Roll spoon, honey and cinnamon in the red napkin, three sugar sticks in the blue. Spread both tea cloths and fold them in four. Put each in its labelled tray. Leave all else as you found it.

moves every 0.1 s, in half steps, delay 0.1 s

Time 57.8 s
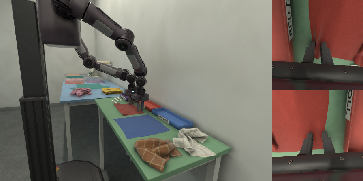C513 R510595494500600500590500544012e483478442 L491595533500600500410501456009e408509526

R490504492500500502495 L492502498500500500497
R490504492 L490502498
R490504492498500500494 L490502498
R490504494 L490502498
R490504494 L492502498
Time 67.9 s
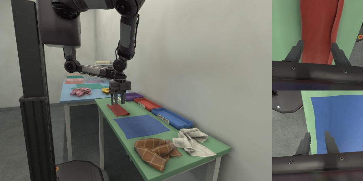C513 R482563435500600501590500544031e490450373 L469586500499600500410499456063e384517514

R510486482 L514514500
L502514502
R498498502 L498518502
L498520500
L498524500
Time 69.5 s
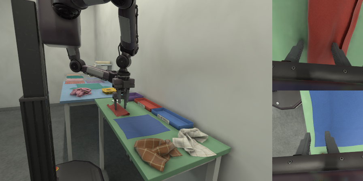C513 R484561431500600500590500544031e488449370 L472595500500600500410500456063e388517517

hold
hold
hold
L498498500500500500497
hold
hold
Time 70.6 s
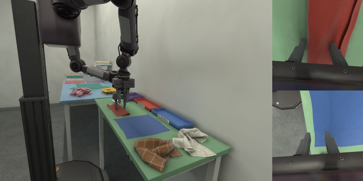C513 R484561431500600500590500544031e488449370 L472595500500600500410500456054e388517517

hold
L496500500500500500497
hold
L498498500500500500497
hold
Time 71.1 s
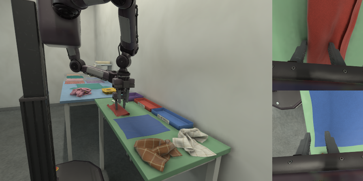C513 R484561431500600500590500544031e488449370 L472595500500600500410500456045e388517517

L498498502500500500497
hold
L498500500500500500497
hold
L498498500500500500497
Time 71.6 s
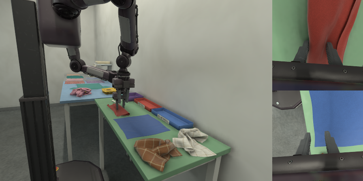C513 R484561431500600500590500544031e488449370 L472595500500600500410500456039e388517517

hold
L498498502500500498497
hold
L498500500500500500497
hold
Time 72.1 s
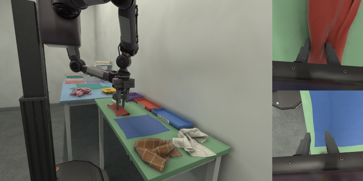C513 R484561431500600500590500544031e488449370 L472595500500600501410500456030e388517517

L498498500500500500497
hold
hold
L496500502498500500497
hold
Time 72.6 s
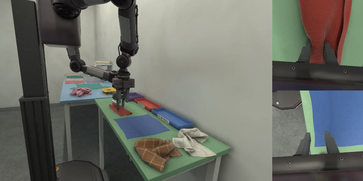C513 R484561431500600500590500544031e488449370 L472595500500600500410500456026e388517517

L498500500500500500497
hold
L498498500500500500497
hold
L498498502500500498497
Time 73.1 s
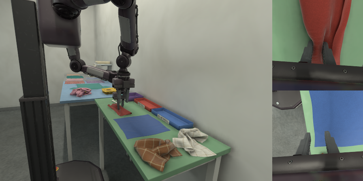C513 R484561431500600500590500544031e488449370 L472595500500600500410500456020e388517517

hold
L496500500500500500500
hold
L498498500
hold
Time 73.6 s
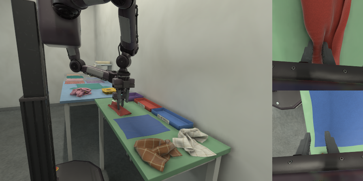C513 R484561431500600500590500544031e488449370 L472595500500600500410500456019e388517517

hold
hold
hold
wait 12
L498494502
L498486502
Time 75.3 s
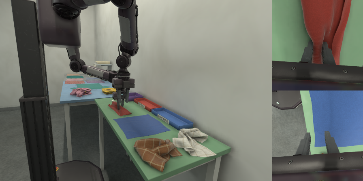C513 R484561431500600500590500544031e488449370 L472595500500600500410500456019e388517517

L498482500
L500482502500500500497
L500482502
L500480502500498500500
L500478502500494500497
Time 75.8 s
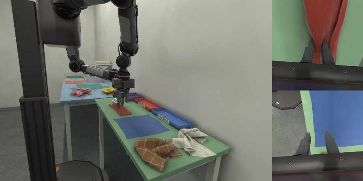C513 R484561431500600500590500544031e488449370 L473590500500600500410500456016e387517515

L502476504500488500500
L502474504500484500497
L502474504500484500500
L504472506500486500497
L504472506500486500500
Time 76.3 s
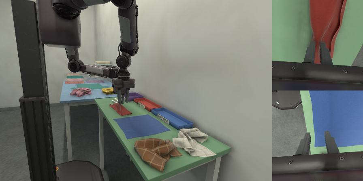C513 R484561431500600500590500544031e488449370 L474584501500600500416500445005e386517513

L502482504500492500497
hold
hold
hold
hold
R498516536500500500506 L488502518500504500513
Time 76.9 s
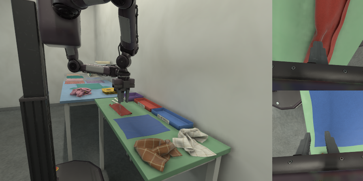C513 R484561431500600500590500544031e488449370 L475581501500600500419500441000e386517512

R500536570500500500512 L478504534500508500526
R500542586 L476506540500508500500
R498540584500500500519 L476508540500508500538
R498540582 L476506538500510500500
R498540578500500498509e514530590 L476506536500510500540
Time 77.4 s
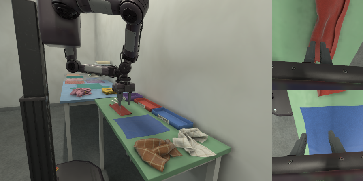C513 R484572453499600500590501544050e496459394 L469582511500600500414500448025e381518513

R500540578 L476504536500508498527
R500540580500500500507 L476504538500508498525
R498540582 L476506538500508500500
R500536576 L480506534500508500500
R500522546 L486504520
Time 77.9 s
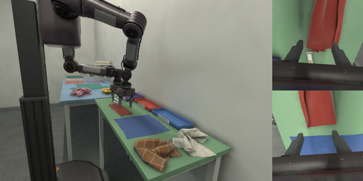C513 R485583475499600499590501544064e495468417 L463584522500600500411500455064e376518515

R498506512 L494500506
hold
R500498496
R500498498
hold
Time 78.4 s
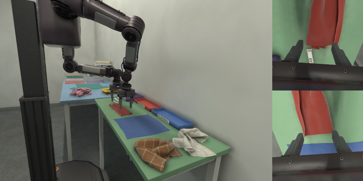C513 R485584476500600500590501544064e495469419 L463584522500600500410500456064e376518515

L500500500
hold
hold
hold
R478506496500500500488 L478506486500500500489
R458514492500500500475 L458514472500500500477
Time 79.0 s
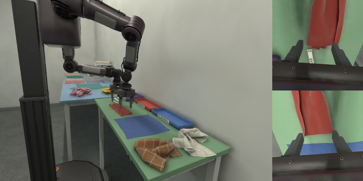C513 R484584477500600500590500544064e494470418 L462585522500600500410500456064e374518515

R452518490 L454518470
R458516492500500498463e494512506 L458516476500500500466
R470516494e494510508 L470516482
R484514496e494512504 L482516488
R492514498e496508504 L492516494
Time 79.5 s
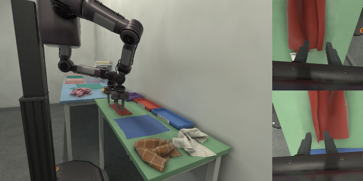C513 R474589474500600500590500544026e493474419 L452589515500600500410500456030e366517517

R496514500 L496514496
R498514498 L498512500
R498512498 L498512500
R498510500 L498512500
R498510500 L500512500
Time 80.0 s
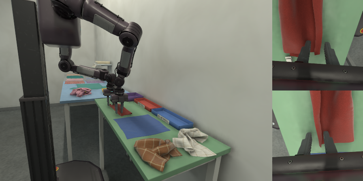C513 R474593474500600500590500544026e491476420 L452594515500600500410500456030e366517519

hold
L498502498
hold
hold
hold
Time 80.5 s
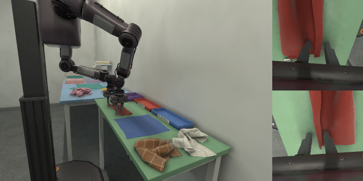C513 R473594474500600500590500544026e491476420 L452595515500600500410500456030e366517520

hold
hold
R500500498 L498498498
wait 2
R498498498
hold
R500498500502500500493 L498498498500500500493
hold
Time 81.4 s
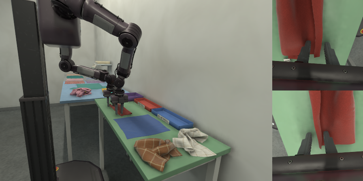C513 R474594474500600500590500544026e491476420 L452595515500600500410500456030e366517520

hold
hold
hold
hold
R498500498500500500494 L498500500500500500492
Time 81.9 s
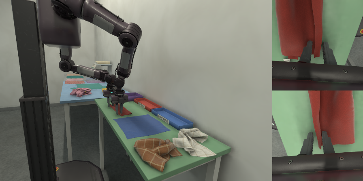C513 R474594474500600500590500544019e491476420 L452595515500600500410500456023e366517520

hold
hold
L500498500
R498498500500500500495 L500498500500500500494
hold
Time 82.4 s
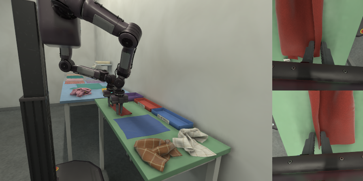C513 R474594474500600500590500544006e491476420 L452595515500600500410500456008e366517519

hold
hold
hold
hold
hold
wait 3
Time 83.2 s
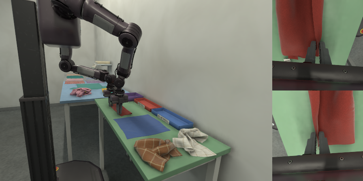C513 R474594474500600500590500544006e491476420 L452595515500600500410500456008e367517519

hold
hold
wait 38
R498498498500500500494 L498500498500500500495
hold
hold
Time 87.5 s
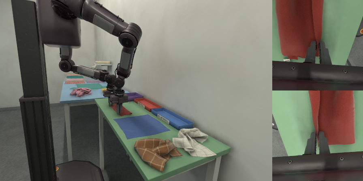C513 R474594474500600500590500544006e491476420 L452595515500600500410499456008e367517519

hold
L498498500
hold
hold
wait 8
R496496498502500494500 L498494500504500494500
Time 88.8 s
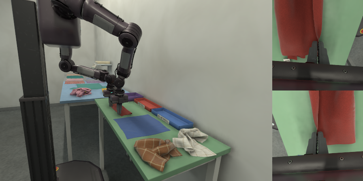C513 R474594474500600500590500544002e491476420 L451595515500600499410499456002e366517519

R494492496506500488500 L496490498508500488500
R492492496506500486500 L492490498508500486500
R490492494506500486500 L490492496506500486500
R490496494506500486500 L492494496506502486500
R490496494508500486500 L492496496506500484500
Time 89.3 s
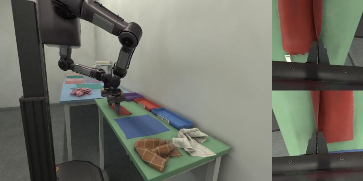C513 R472593473512599506589487544002e492476417 L450593514512599506411513457002e360514530

R490496492510500482500 L492496496508500482500
R488498492510500480500e498504500 L490498494510500480500
R488500492510500478500 L488498494510500478500
R488500492510500478500e492516492 L488500496510500478500
R486500490512500478500e490520486 L488500496510500478500
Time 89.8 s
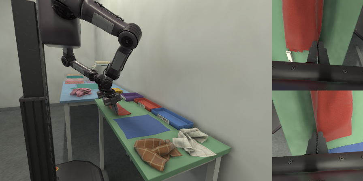C513 R469592471530594515585467542002e491478415 L448592513530594515416534458002e359506548

R486500488512500478500 L488500496510500478500
R490500490510500478500 L490500496510500478500
R492500492510500478500 L490502498512500480500
R492502494510500480500 L490504500512500480500
R494504494508500480500 L492502500510498480500
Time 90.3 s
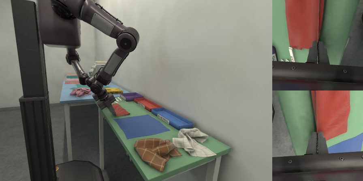C513 R466593469548584524576446537002e489481420 L445593512549584523424554463002e363505552

R496502494 L496500502506498488500
R498500496502500496500
hold
hold
hold
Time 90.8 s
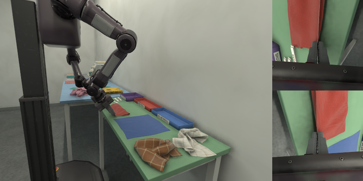C513 R465593469552581527573441535002e488482424 L445593512553581525427559464002e364505551

hold
hold
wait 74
R496500494 L498500500
R492500492
R488502490 L496500500
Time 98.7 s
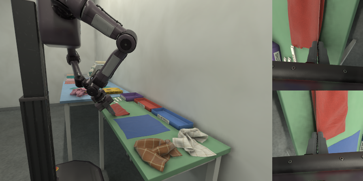C513 R465593469552581527573441535002e488482424 L445593512553581525427559464002e364505551

R490502492
R494500494 L496500502
hold
hold
hold
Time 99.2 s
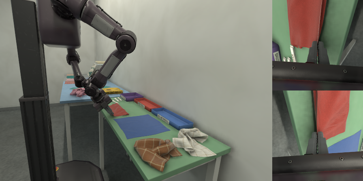C513 R463593468552581527573441536002e487482424 L444593512553581525427559464002e364505551

R500500496498502500510 L498498502502498500510
R500498496498502500512 L498496500502498500512
R498496494 L496496500
R496494494500500500516 L496494500500500502516
R490490496498500504500 L490488494498500506500
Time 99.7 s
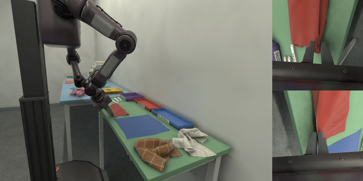C513 R463592467552581526573441535017e487483423 L444593512553581526427559465018e364505551

R486484494494500510505 L484484490496500510504
R484478490494500512500 L484480488494500512500
R486478492494500514508 L488476492494500512507
R496480498492500518500 L496478496490500518500
R508482504490500522507e502498442 L508480500488498522508
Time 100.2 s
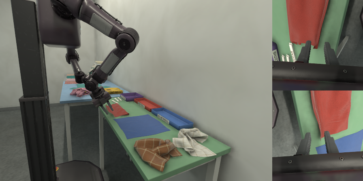C513 R460587466542589520580453539030e489482411 L441587510542588520421547461029e360502554

R524482510488500524500 L520482508488500524500
R536484514488500524507 L530482514488500524507
R540488514488500524500 L532486520490500524500
R540490516488500524504 L532492522490502524504
R538494516490500520500 L530496522490500522500
